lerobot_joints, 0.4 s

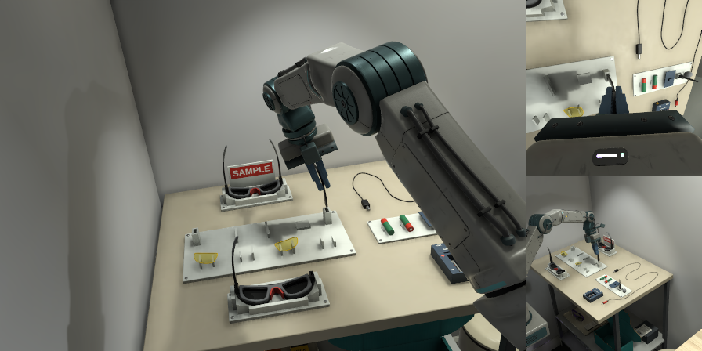R joints -23 49 -12 64 -7 73 19, 676 128 115, -1 -28 -96, -3 -96 28, 5. Torso joints 511. Camera -210 304 621, 88 -5 -46, -11 -99 -11
{"j1.pos": -23.3, "j2.pos": 48.6, "j3.pos": -11.9, "j4.pos": 64.1, "j5.pos": -7.2, "j6.pos": 72.8, "j7.pos": 19.0, "grip.pos": 4, "t1.pos": 510.7}

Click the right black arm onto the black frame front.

{"j1.pos": -27.3, "j2.pos": 45.5, "j3.pos": -11.7, "j4.pos": 66.7, "j5.pos": -7.4, "j6.pos": 74.4, "j7.pos": 22.5, "grip.pos": 0, "t1.pos": 510.6}
